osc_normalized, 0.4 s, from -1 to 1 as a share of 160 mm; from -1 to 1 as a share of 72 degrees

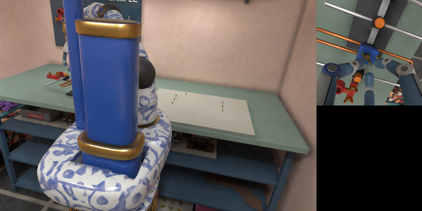R 416 490 141, -2 0 -100, -97 24 2, 23, tips 0 -19 147, 16 9 147, -17 10 146. Base. Camera -657 -234 500, 89 20 -41, 24 -97 6

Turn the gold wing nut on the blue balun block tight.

[0.021, 0.003, -0.001, -0.005, -0.003, -0.056, 0.96, 0.000, 0.031, -0.016, -0.032, -0.018, -0.016, 0.031, -0.021, -0.013, 0.000, 0.000, 0.000]
